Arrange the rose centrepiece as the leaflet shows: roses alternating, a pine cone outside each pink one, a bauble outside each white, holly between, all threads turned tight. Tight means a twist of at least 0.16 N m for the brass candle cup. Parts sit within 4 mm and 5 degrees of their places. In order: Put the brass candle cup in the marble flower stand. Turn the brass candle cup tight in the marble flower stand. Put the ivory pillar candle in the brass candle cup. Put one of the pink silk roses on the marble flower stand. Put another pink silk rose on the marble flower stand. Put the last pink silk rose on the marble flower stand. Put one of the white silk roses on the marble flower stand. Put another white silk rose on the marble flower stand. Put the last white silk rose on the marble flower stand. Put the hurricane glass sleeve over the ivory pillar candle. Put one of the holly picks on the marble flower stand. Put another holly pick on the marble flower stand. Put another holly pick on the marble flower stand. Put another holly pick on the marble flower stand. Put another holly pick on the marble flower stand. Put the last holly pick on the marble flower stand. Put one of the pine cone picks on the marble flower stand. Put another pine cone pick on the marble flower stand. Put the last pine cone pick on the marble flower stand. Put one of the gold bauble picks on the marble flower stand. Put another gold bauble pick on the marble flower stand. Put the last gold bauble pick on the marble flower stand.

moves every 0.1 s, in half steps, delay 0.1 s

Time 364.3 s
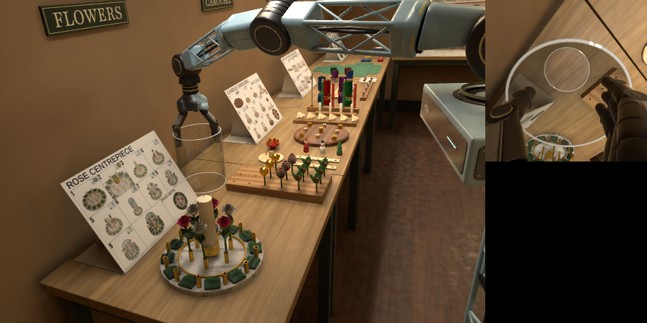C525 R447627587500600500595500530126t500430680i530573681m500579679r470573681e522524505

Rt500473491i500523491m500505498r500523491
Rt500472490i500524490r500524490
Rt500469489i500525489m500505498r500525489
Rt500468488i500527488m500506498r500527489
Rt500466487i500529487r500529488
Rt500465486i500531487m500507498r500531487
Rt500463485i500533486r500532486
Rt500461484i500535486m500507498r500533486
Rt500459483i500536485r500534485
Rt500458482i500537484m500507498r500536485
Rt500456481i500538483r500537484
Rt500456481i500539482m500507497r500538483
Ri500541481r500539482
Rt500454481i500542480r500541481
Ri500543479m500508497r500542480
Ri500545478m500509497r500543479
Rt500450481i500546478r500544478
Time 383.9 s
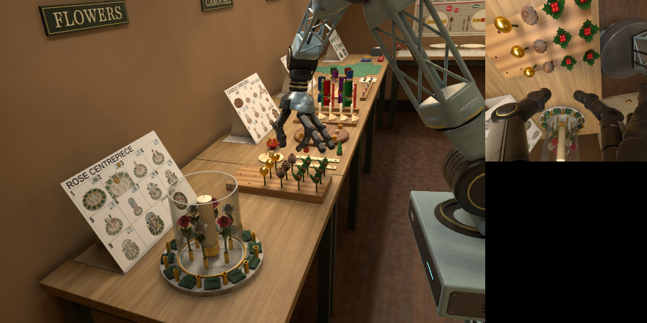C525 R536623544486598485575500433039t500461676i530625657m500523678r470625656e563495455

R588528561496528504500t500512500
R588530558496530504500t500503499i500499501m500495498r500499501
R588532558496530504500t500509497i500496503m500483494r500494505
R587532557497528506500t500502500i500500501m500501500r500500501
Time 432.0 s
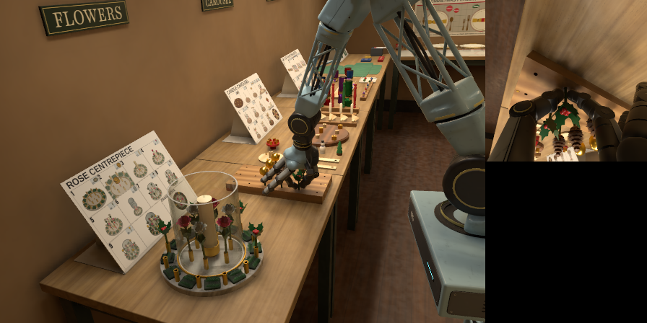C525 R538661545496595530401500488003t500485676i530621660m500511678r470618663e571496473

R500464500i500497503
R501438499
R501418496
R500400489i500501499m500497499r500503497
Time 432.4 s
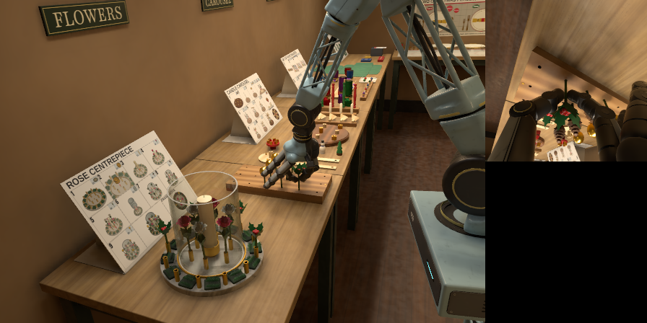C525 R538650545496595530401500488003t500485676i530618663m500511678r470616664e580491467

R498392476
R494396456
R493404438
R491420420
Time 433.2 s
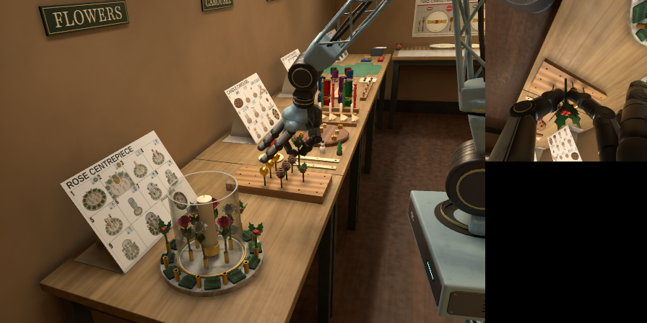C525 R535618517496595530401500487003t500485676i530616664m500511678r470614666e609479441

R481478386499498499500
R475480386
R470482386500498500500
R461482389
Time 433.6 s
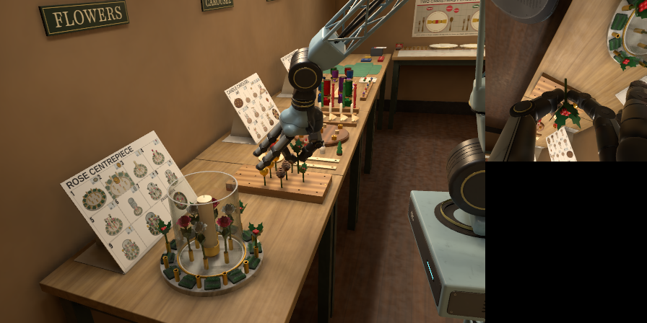C525 R531614495495595531401500486003t500485676i530616664m500511678r470614666e617478434

R454482394499498499500
R446482397
R438482400497498500500
R431482404
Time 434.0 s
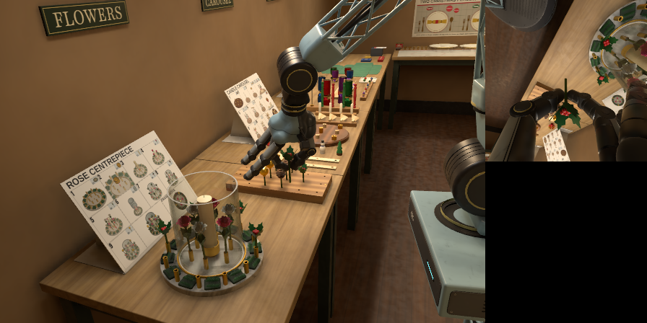C525 R521610474495595531401500485003t500485676i530616664m500511678r470614666e617478433

R425482410
R418482415499498499500
R414486419
R411492425
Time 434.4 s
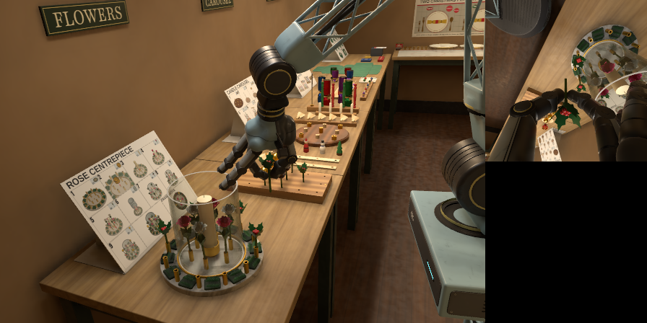C525 R507606459496595531401501484003t500485676i530616664m500511678r470614666e610478433

R410502426499498501500
R413520429
R417540433
R429566444
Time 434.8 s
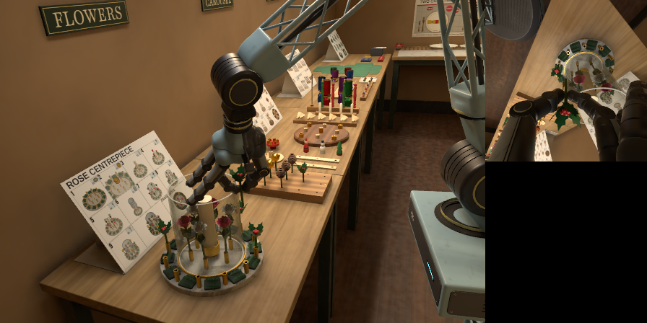C525 R488609442496595531401501483003t500485676i530616664m500511678r470614666e589482433

R444586455
R462602470
R474606481e423534485
R487594493499498501500
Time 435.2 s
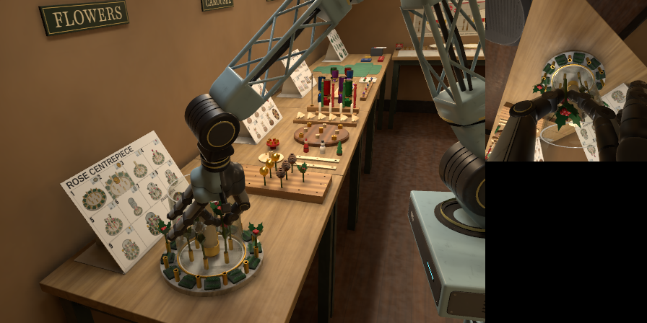C525 R479625435496595531401501483003t500485676i530616664m500511678r470614666e574487432

R494572500
R499544504
R502526504
R501514499
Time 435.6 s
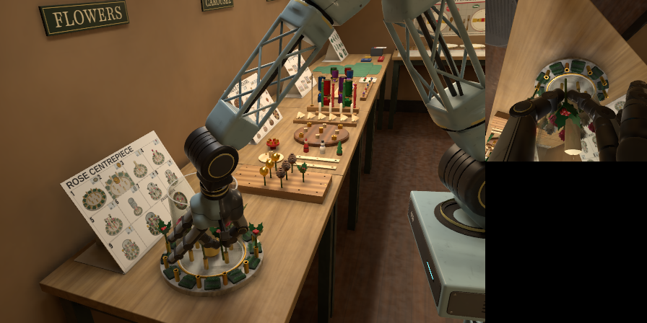C525 R478639435495595530401501483003t500485676i530616664m500511678r470614666e563493430

R503508500
hold
hold
hold
R499506499501500501500
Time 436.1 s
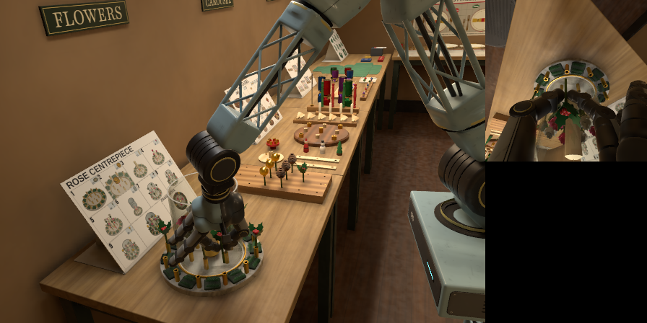C525 R478640435495595530402500483003t500485676i530616664m500511678r470614666e563493430

R500514497504500504500
R500524497504498504500
R501530499504500504500
R501530501
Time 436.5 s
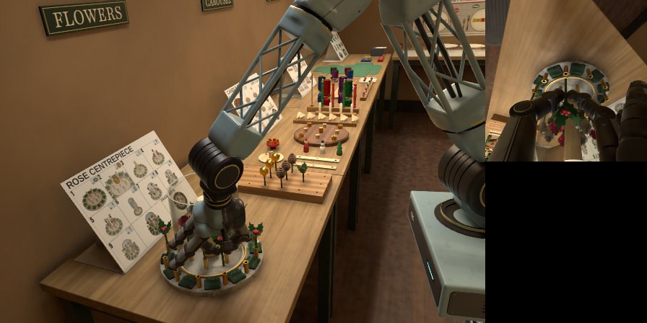C525 R478643435493594532402499482003t500485676i530616664m500511678r470614666e561494428

R500524500
R500518503
R500518506
R499522504
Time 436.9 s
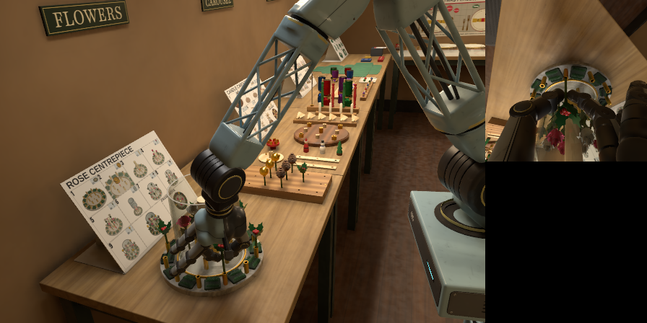C525 R478649435492594533402498483003t500485676i530616664m500511678r470614666e558496427

R500524500
R501528499
R501530499
R500528500
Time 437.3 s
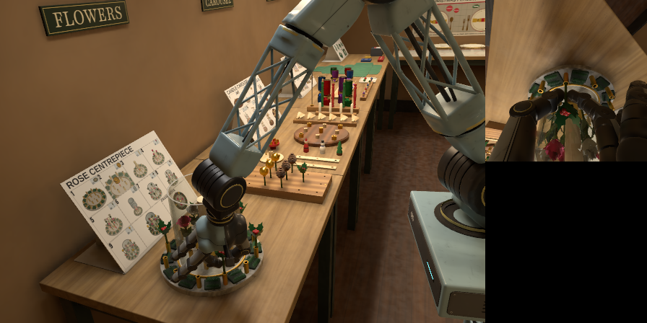C525 R478654435492594533402498483003t500485676i530616664m500511678r470614666e554498426

R500520500
R500510500
hold
hold
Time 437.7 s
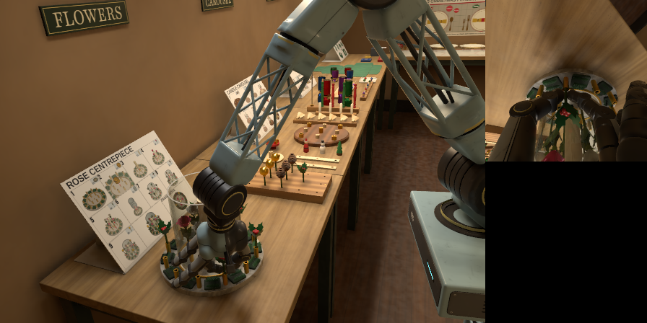C525 R478657435492594533402498483003t500485676i530616664m500511678r470614666e552500425

hold
Rt500501500i500502499m500499500r500503498
R500498500t500501500i500501500m500499500r500501500
Rt500499500m500501500
hold
Rt500498500i500499501m500501500r500498501
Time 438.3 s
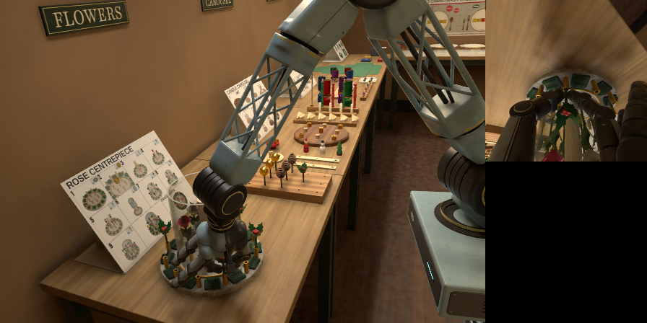C525 R478657435492594533402498483004t500485676i530618663m500512678r470614666e552500425

R500498500t500498500m500502500r500497502
R501488490497500497500t500495500i500501499m500505500r500498502
R504476476494500495500t500492500i500504496m500509500r500505496
R507456457t500494500i500506495r500510492
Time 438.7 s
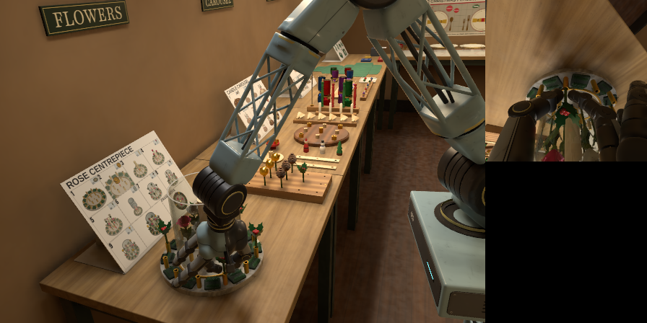C525 R478656435493594532402499483008t500483676i530616664m500514678r470612667e553499426

R511440444497498497500i500507494r500510492
R514436450r500508493
R518442475499496499500i500503497r500504496
R534458510497494500500
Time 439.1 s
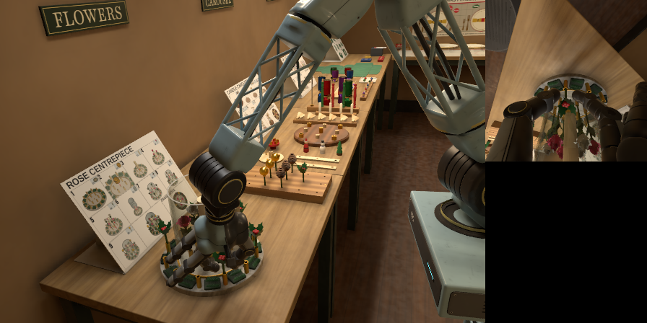C525 R480644424494595530402500481021t500477676i530623658m500521678r470623659e562493425

R558468538496490499500r500505496
R578476557496486499500r500505496
R587480565496482499500
R593484568497478497500r500503497
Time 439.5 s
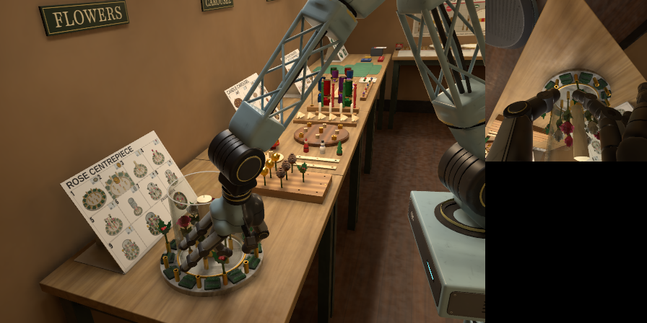C525 R492638432492596527404499473022t500477676i530625657m500522678r470623659e578486430

R594486569496476496500
R591488572496476496500
R587488577496480496500
R582488580496482496500
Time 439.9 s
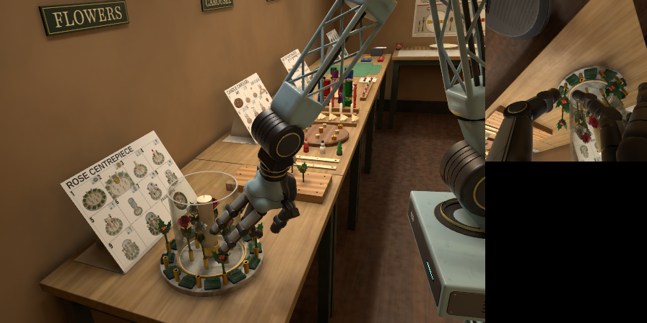C525 R508636444489597523409500459022t500477676i530625657m500522678r470624657e592482434

R576488586496484496500
R569488593496486496500
R564488596496488496500
R557488600496490496500
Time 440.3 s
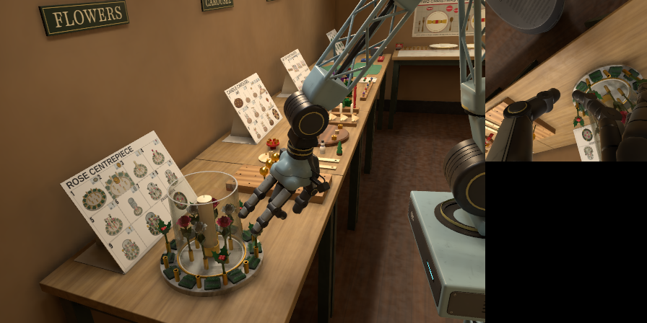C525 R524633461488598518414500448022t500477676i530625657m500522678r470625657e607479435

R554490600497490497500
R551492603500490497500
R548492603501490499500
R546492606504488501500
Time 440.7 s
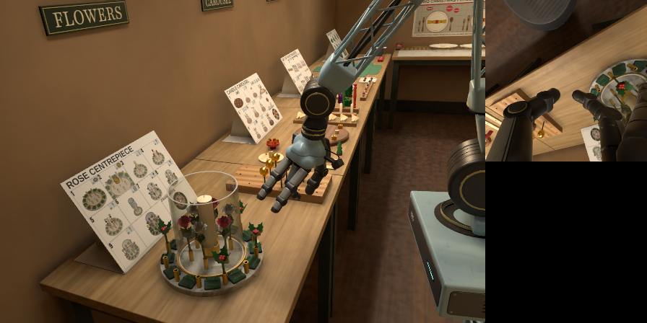C525 R536631484488598515419499441022t500477676i530625657m500522678r470625657e614478437

R546494606506486503500
R541496608507486501500
R534496609507488501500
R527496611506488503500
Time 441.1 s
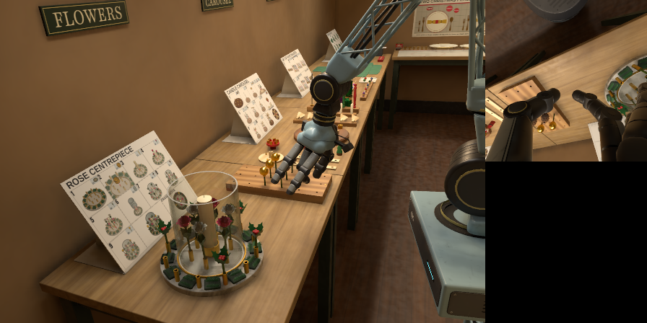C525 R544630505485598516425499434022t500477676i530625657m500522678r470625657e613478441

R526496612506488503500
R526498612506488503500
R526504612506488503500
R524510611506488503500
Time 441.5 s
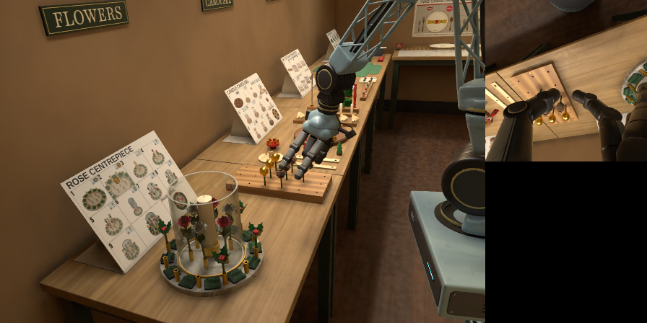C525 R549629525482597517430499429022t500477676i530625657m500522678r470625657e608480447

R524518608506488503500
R521534597504490504500
R516552579504494504500
R509576549503496503500
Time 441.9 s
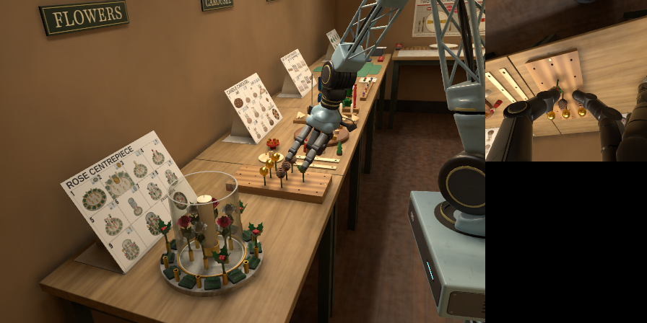C525 R554634549478596517437499423022t500477676i530625657m500522678r470625657e601485466

R498592523504496501500
R481596518503498503500
R467586524503500503500
R463566528
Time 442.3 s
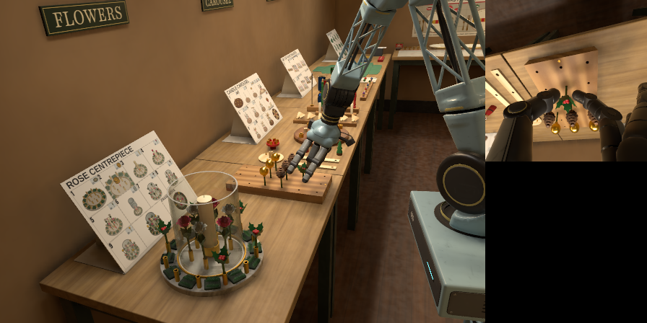C525 R553650555477596518438500421022t500477676i530625657m500522678r470625657e597490479

R465548522
R475526515
R483516509
R492508506
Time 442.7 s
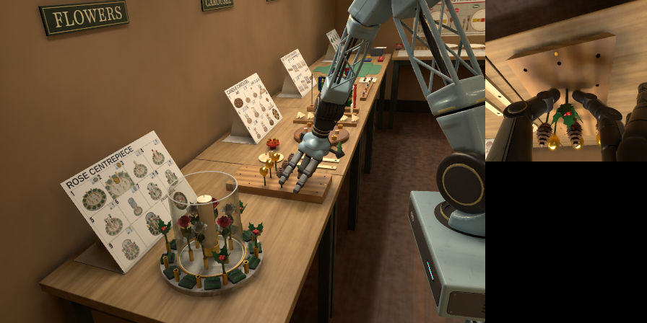C525 R546661560476595519438500422022t500477676i530625657m500522678r470625657e592497491

hold
R499502501
hold
R499500499
